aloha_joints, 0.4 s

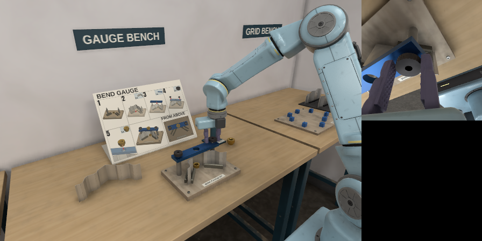R joints 26 29 43 109 -42 61 -146, 519 43 113, 0 -1 -100, -36 -93 1, 34. Torso joints 474. Camera -10 550 492, 77 -51 -39, -56 -83 -3
[0.453, 0.501, 0.743, 1.899, -0.724, 1.067, -2.550, 0.48, 0.474]

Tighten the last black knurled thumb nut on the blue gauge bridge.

[0.335, 0.452, 0.593, 1.917, -0.610, 1.021, -1.937, 0.00, 0.474]
